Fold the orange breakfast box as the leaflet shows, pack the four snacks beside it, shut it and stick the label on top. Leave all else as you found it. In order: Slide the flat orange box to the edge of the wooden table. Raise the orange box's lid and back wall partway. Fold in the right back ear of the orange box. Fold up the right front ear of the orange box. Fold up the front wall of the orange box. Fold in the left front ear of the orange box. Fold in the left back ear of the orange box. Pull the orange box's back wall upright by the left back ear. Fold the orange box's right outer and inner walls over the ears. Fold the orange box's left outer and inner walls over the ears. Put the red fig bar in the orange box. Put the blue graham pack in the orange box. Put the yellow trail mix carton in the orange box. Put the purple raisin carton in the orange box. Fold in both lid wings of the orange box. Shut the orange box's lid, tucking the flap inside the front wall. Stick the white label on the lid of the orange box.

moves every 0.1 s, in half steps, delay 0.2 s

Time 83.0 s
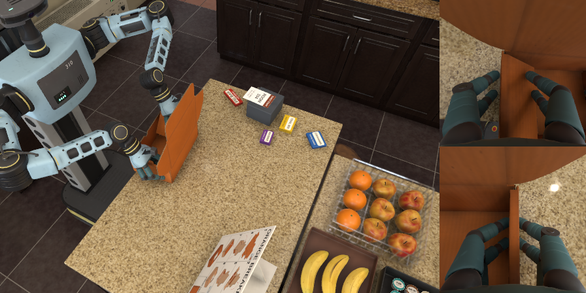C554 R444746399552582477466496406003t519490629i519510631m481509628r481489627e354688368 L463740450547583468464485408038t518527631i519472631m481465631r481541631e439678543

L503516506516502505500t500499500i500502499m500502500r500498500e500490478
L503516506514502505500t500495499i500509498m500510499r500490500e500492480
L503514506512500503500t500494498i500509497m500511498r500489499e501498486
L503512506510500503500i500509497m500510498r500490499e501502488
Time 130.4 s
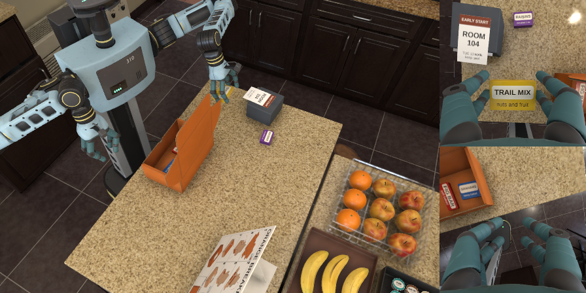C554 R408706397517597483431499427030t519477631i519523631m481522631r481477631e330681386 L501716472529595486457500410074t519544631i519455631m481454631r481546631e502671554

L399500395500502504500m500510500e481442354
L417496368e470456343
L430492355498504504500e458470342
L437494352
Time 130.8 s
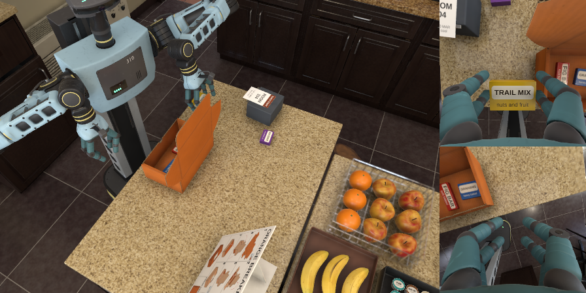C554 R408706397517597483431499427030t519477631i519523631m481522631r481477631e330681386 L480718461529595487456501410074t519544631i519455631m481454630r481546631e501661535

L442502360m500510501
L452528387r500489500
L463556416498502500500
L480588452
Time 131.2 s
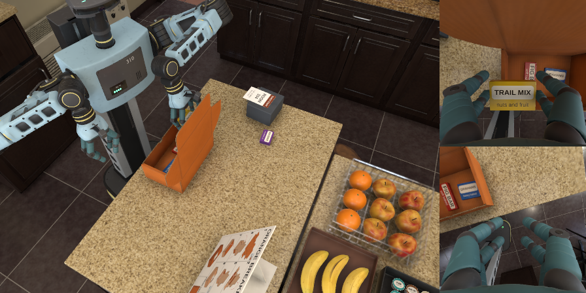C554 R408706397517597483431499427030t519477631i519523631m481522631r481477631e330681386 L470717436528595487455501411074t519544631i519455631m481454630r481546631e494657509

L490608479
L496610496m500511500
L498596502
L498570504r500488500
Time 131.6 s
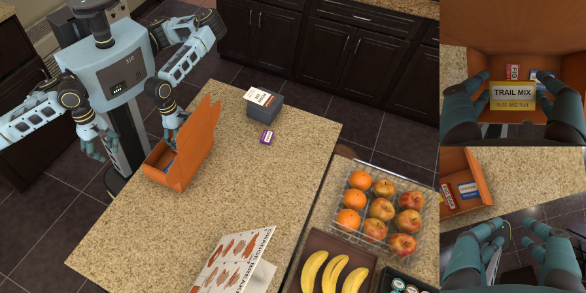C554 R408706397517597483431500427030t519477631i519523631m481522631r481477631e330681386 L466729425528595487455501411074t519544631i519455631m481454631r481546631e490662497

L498544504
L500522504
L500508502
Lm500512500
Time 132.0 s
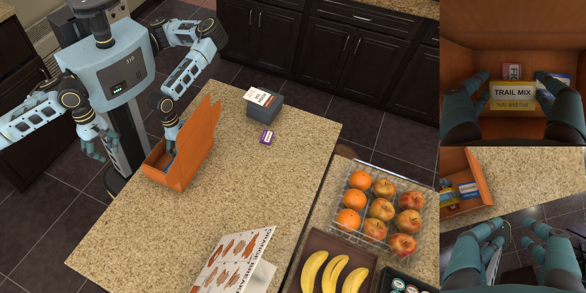C554 R408706397517597483431500427030t519477631i519523631m481522631r481477631e330681386 L465743425528595486454501411074t519544631i519455631m481454631r481545631e491668494

hold
hold
Lt500510500i500491500m500501502r500499502
Lm500499502r500501502
Lm500498502r500502502
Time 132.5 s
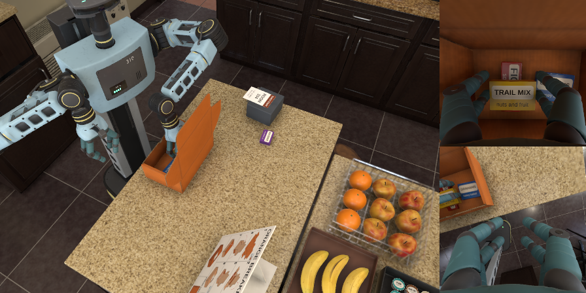C554 R408706397517597483431500427030t519477631i519523631m481522631r481477631e330681386 L465744425528595486454500411074t519545631i519455631m481454631r481545631e491669494

Lm500497501r500503501
Lm500496500r500504501
Lm500494499r500506499
Lm500495498r500505498
Lm500496498
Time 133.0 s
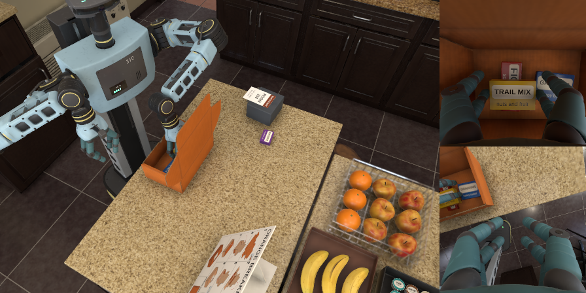C554 R408706397517597483431500427030t519477631i519523631m481522631r481477631e330681386 L465744425528595486454500411092t519554631i519446631m481450633r481550633e491669494

L498480504
L495450506
L495414510r500501500e494460522
L495386516500496502500e493450530
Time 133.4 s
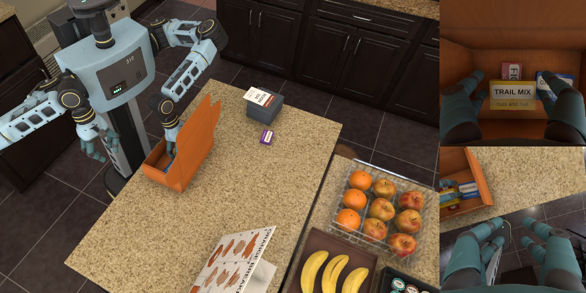C554 R408706397517597483431500427030t519477631i519523631m481522631r481477631e330681386 L465742425528595486454500411092t519554631i519446631m481446631r481554631e491667494

L503384534500490502500e500448544
L519404564502478504500
L536438595503466506500
L552468623503456508500
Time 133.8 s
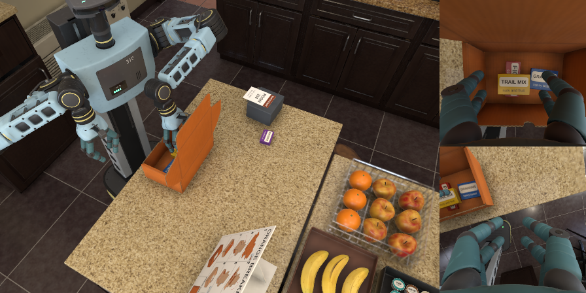C554 R408706397517597483431500427030t519477631i519523631m481522631r481477631e330681386 L465727427527595486456500410092t519554631i519446631m481446631r481555631e490661499

L560488640503448510500
L563498648503446510500
L570500645505444510500e536520638
L583498634505444510500e526528639
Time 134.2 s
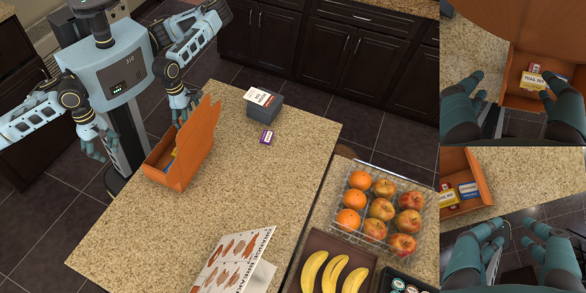C554 R408706397517597483431500427030t519477631i519523631m481522631r481477631e330681386 L472719445526596492477498403092t519554631i519446631m481445631r481555631e496658515

L600494615503444510500
L620490597501444510500
L634488578501444510500
L643486565499444510500
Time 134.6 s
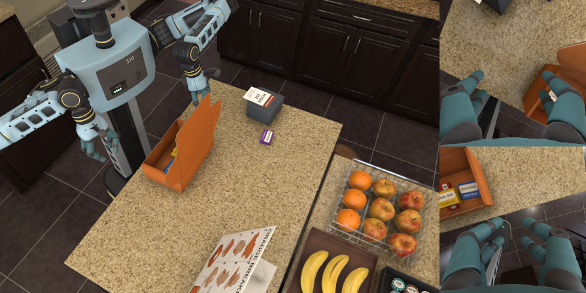C554 R408706397518597483431500427030t519477631i519523631m481522631r481477631e330681386 L487718469520598501512499401092t519554631i519446631m481445631r481555631e502665543

L639484540499444510500
L632480505497444508500e503502494
L618478464497444508500
L605480423495444506500
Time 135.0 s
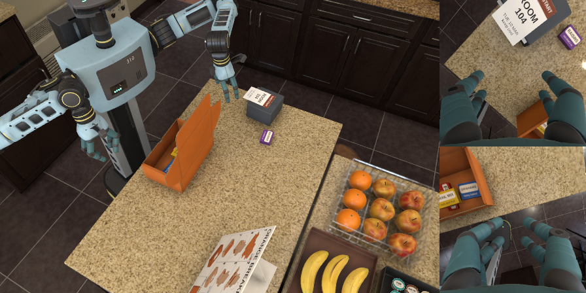C554 R408706397517597483431500427030t519477631i519523631m481522631r481477631e330681386 L507716479513599504539499408092t519554631i519446631m481445631r481555631e502670552

L593498398495444506500
L586524387494444503500
L578556390492444503500
L573582398492446503500
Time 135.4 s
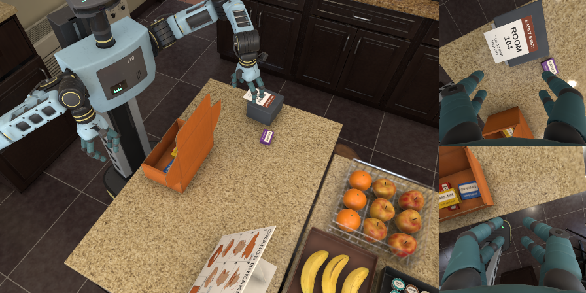C554 R408706397517597483431499427030t519477631i519523631m481522631r481477631e330681386 L527713467504600506569501428092t519554631i519446631m481445631r481555631e504667534

L564598411492452501500
L550604430492460501500
L534592451494472499500
L518572473494482497500
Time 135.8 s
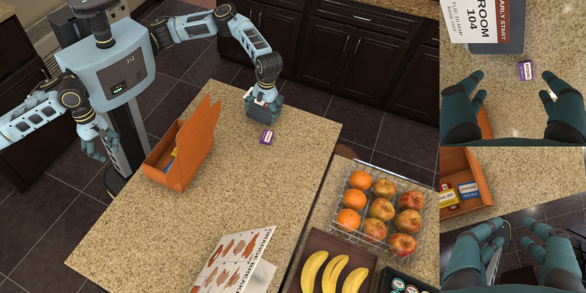C554 R408706397517597483431499427030t519477631i519523631m481522631r481477631e330681386 L540726450500600503587502451092t519554631i519446631m481446631r481555631e504674515

L509548489
hold
hold
hold
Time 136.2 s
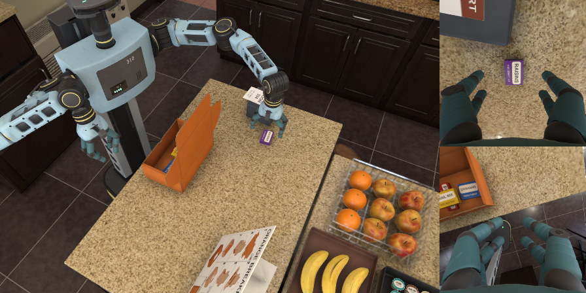C554 R408706397517597483431500427030t519477631i519523631m481522631r481477631e330681386 L543737445500600500592500461092t519554631i519446631m481445631r481555631e504679511

hold
hold
L500516502500498500500t500495500i500504500m500506500r500495500
L500534502500496500500
L500552502
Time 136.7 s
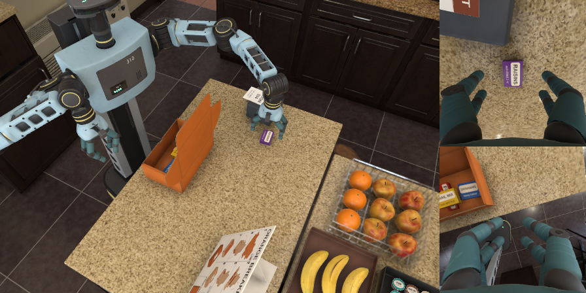C554 R408706397517597483431500427030t519477631i519523631m481522631r481477631e330681386 L543738445500600500592500461092t519554631i519446631m481445631r481555631e504679511

L500556500500496500500t500495500i500504500m500506500r500495500
L500548500t500495500i500504500m500506500r500495500
L500532502i500504500m500506500r500495500
L498518502t500495500i500504500m500506500r500495500
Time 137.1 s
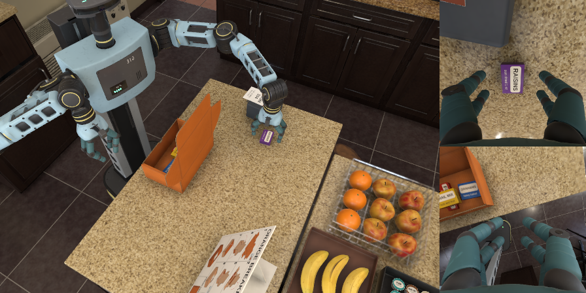C554 R408706397517597483431500427030t519477631i519523631m481522631r481477631e330681386 L543745445500600500593500463083t519549631i519450631m481451631r481550631e504683511

Lt500495500i500504500m500506500r500495500
Lt500495500i500504500m500505500r500495500
Lt500495500i500504500m500505500r500495500
Lt500495500i500504500m500505500r500495500
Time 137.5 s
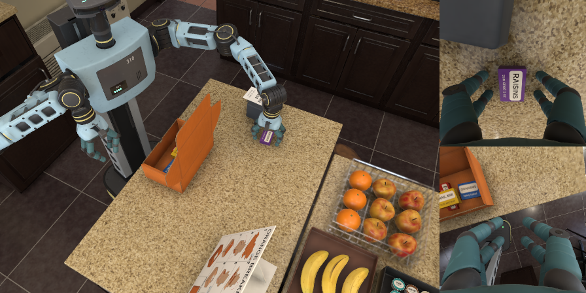C554 R408706397517597483431500427030t519477631i519523631m481522631r481477631e330681386 L543750445500600500593500463073t519543631i519454631m481458631r481545631e504685510

Lt500495500i500504500m500505500r500495500
Lt500495500i500505500m500505500r500495500
Lt500495500m500505500r500495500
Lt500495500i500505500m500505500r500495500
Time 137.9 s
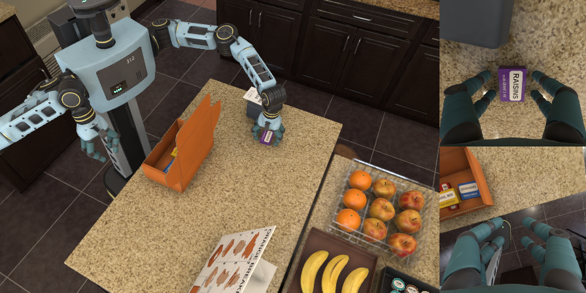C554 R408706397517597483431500427030t519477631i519523631m481522631r481477631e330681386 L543750445500600500593500463063t519537631i519458631m481463631r481539631e504685510

Lt500495500i500505500m500505500r500495500
Lt500495500i500505500m500505500r500495500
Lt500495500i500505500m500505500r500495500
Lt500495500i500505500m500505500r500495500
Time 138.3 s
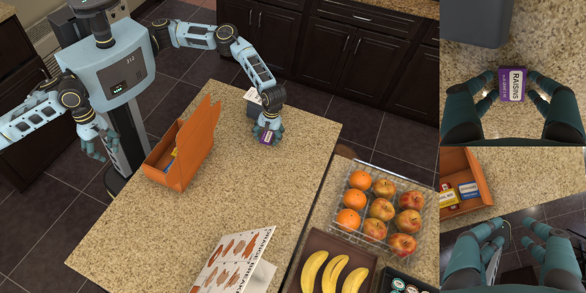C554 R408706397517597483431500427030t519477631i519523631m481522631r481477631e330681386 L543750445500600500593500463052t519531631i519463631m481469631r481534631e504684510

Lt500495500i500505500m500505500r500495500
Lt500495500i500505500m500505500r500495500
Lt500499500i500505500m500499500r500498500
Lt500501500i500505500r500500499
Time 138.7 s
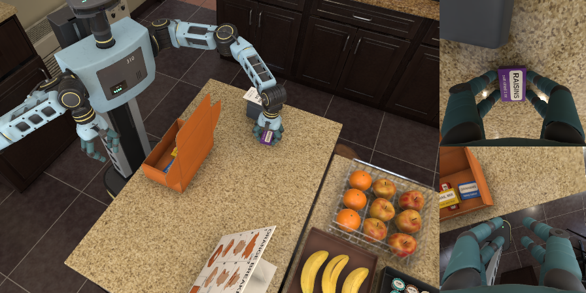C554 R408706397517597483431500427030t519477631i519523631m481522631r481477631e330681386 L543750445500600500593500463043t519527631i519467631m481473631r481529631e504684510

Lt500498499i500502499m500502499r500498499
Lt500494498i500506498m500509498r500492498
Lt500492498i500508498m500511498r500490498
Lm500510498
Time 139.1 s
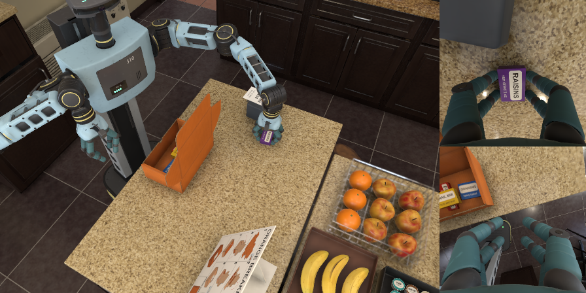C554 R408706397517597483431500427030t519477631i519523631m481522631r481477631e330681386 L543750445500600500593500463040t519527631i519470631m481472631r481529631e504684510

Li500508499
L500482502e497488494
L500450502
L498412504
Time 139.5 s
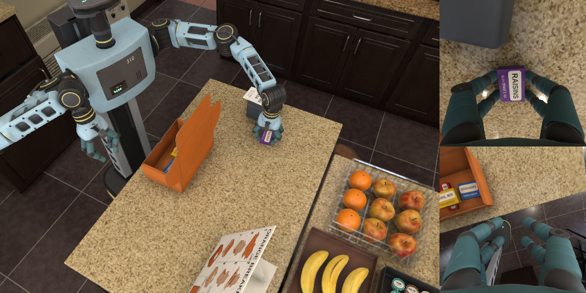C554 R408706397517597483431500427030t519477631i519523631m481522631r481477631e330681386 L543749445500600500593500463037t519524631i519471631m481473631r481527631e504684510

L495380506
L484372517
L467382533
L443408557
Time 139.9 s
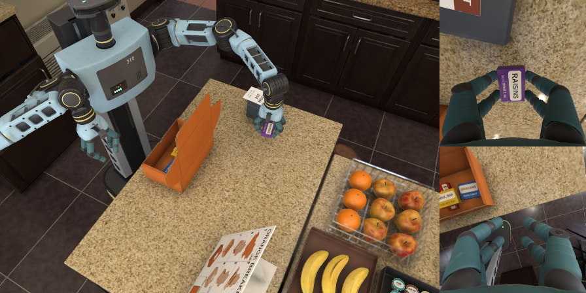C554 R408706397517597483431500427030t519477631i519523631m481522631r481477631e330681386 L543732445500600500593500463037t519524631i519471631m481473631r481527631e503676512

L419436581502502502500
L399458600502504502500
L388470609e500482633
L383478604500504502500e493492622
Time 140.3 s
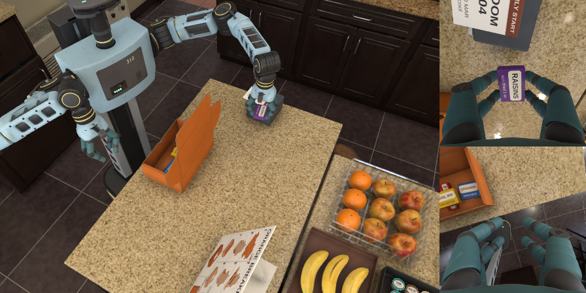C554 R408706397517597483431500427030t519477631i519523631m481522631r481477631e330681386 L534720454501600500593499463037t519524631i519471631m481473631r481527631e504670523

L376484590e489500601
L368494563502504504500e490504569
L359504532e491496531
L356510499502504502500
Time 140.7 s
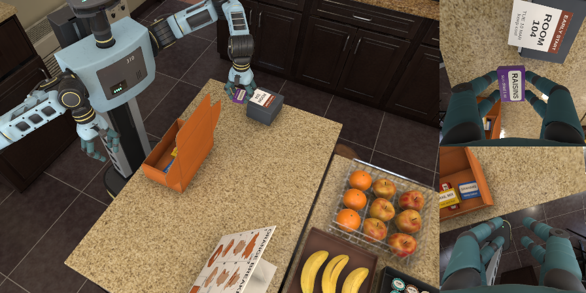C554 R408706397517597483431500427030t519477631i519523631m481522631r481477631e330681386 L511716471501600499592499461037t519524631i519471631m481473631r481527631e503668547

L354514475502504502500
L364512450502504502500
L380510423502504504500
L399504397500504504500e483458372
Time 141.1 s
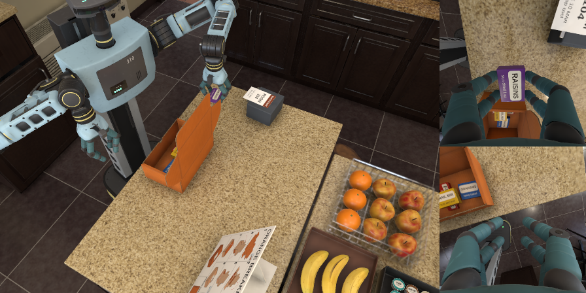C554 R408706397517597483431499427030t519477631i519523631m481522631r481477631e330681386 L491718470501600500591499459037t519524631i519471631m481473631r481527631e502666547

L414500376
L424498363498504502500
L428496357498504502500
L428496357498504502500
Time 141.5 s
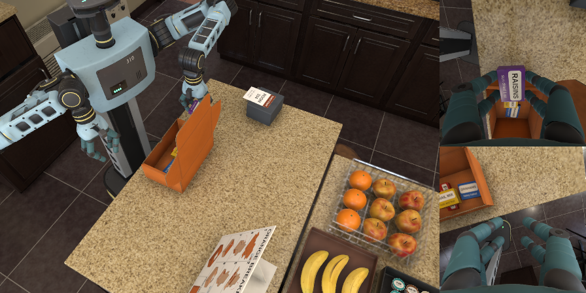C554 R408706397517597483431499427030t519477631i519523631m481522631r481477631e330681386 L475718452501600501591500458037t519524631i519471631m481473631r481527631e500659527

L430496357
L432502362496504502500
L437510370
L447530391
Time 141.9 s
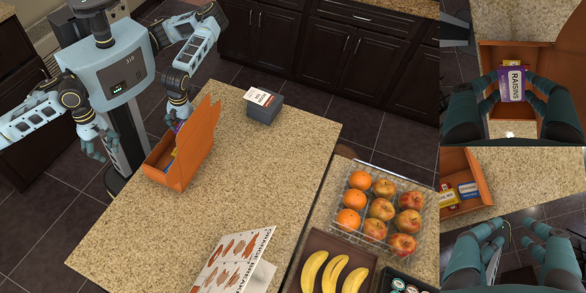C554 R408706397517597483431499427030t519477631i519523631m481522631r481477631e330681386 L464717428500600502590501456037t519524631i519471631m481473631r481527631e491658502

L461556422496502500500
L476584454
L488606479
L495608494
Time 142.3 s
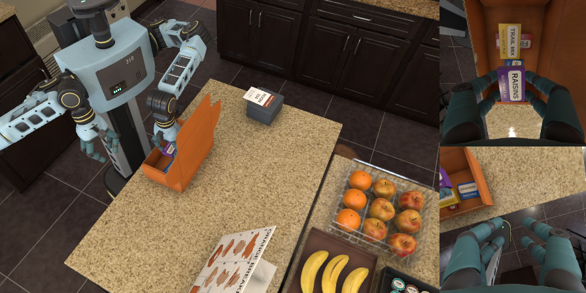C554 R407706397517597483431500427030t519477631i519523631m481522631r481477631e330681386 L455725410500600501589501454037t519524631i519471631m481473631r481527631e478665483

L498598500
L498576504
L500552504
L500528504
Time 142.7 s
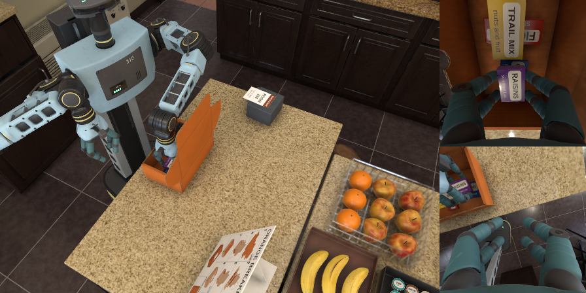C554 R408706397517597483431500427030t519477631i519523631m481522631r481477631e330681386 L455740408500600500589500454037t519524631i519471631m481473631r481527631e478671480

L500512502500500500500
L500504502
hold
hold
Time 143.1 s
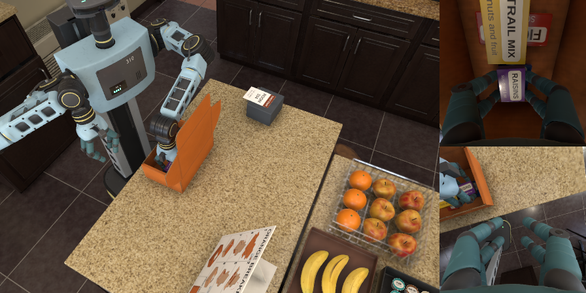C554 R408706397517597483431500427030t519477631i519523631m481522631r481477631e330681386 L455746408500600500589500454037t519524631i519471631m481473631r481527631e479674480

hold
hold
hold
L502498504
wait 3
L500498504t500496499i500507498m500508498r500494499
Lt500499500i500502500m500503500r500498500
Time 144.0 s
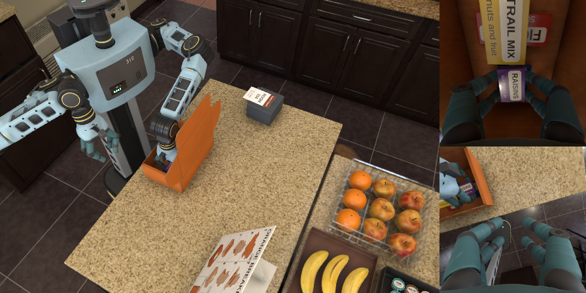C554 R408706397517597483431500427030t519477631i519523631m481522631r481477631e330681386 L455746408500600500589500454037t519524631i519471631m481473631r481527631e479674480

Lt500501500i500499500m500499500r500501500
Lt500503500i500497500m500497500r500503500
Lt500505500i500495500m500495500r500505500
Lt500511500i500491500m500491500r500509500
Lt500509500i500495500m500493500r500507500
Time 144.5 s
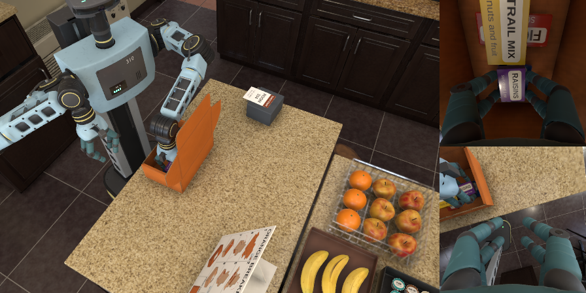C554 R408706397517597483431500427030t519477631i519523631m481522631r481477631e330681386 L455746409500600500589500454042t519527631i519469631m481471631r481529631e479674480

Lt500506500
hold
hold
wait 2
L500494504
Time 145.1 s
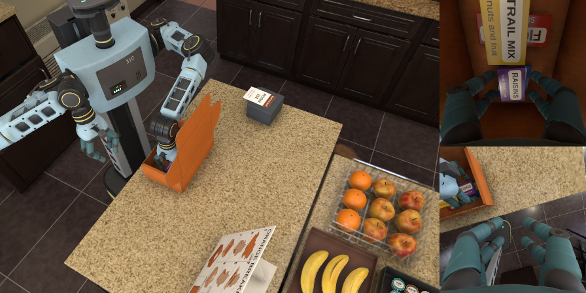C554 R408706397517597483431500427030t519477631i519523631m481522631r481477631e330681386 L455746409500600500589500454057t519536631i519463631m481464631r481536631e479674480

L498466504e494480503
L495434506
L495396510500502500500
L497376516500506500500
L509380537502520498500
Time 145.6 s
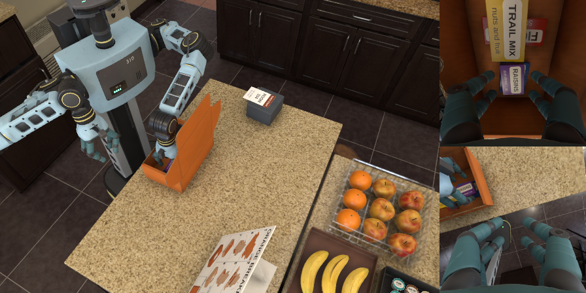C554 R408706397517597483431500427030t519477631i519523631m481522631r481477631e330681386 L454739409500600500589500454057t519536631i519463631m481464631r481536631e479672480

L523400560504538496500
L542428592506560495500
L558452615509576493500
L569468632509586491500
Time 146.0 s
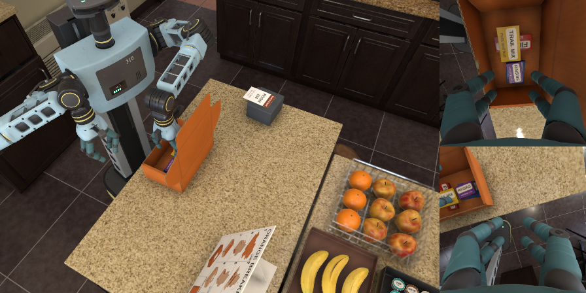C554 R408706397517597483431500427030t519477631i519523631m481522631r481477631e330681386 L457719417502600501579499439057t519536631i519463631m481464631r481536631e482661489

L572474639509592491500
L574476641509594489500
L574478641507594489500
L574478643505594486500e549514647
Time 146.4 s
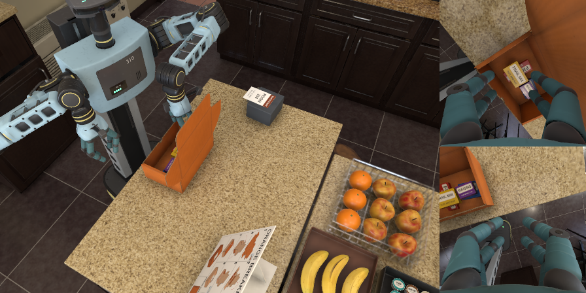C554 R408706397518597483431500427030t519477631i519523631m481522631r481477631e330681386 L469714439509600502539499408057t519536631i519463631m481464631r481536631e495659508

L574478643503594486500e540526658
L574478643501594486500e528540667
L572478643501594488500e515558672
L570480637499590488500e497572670
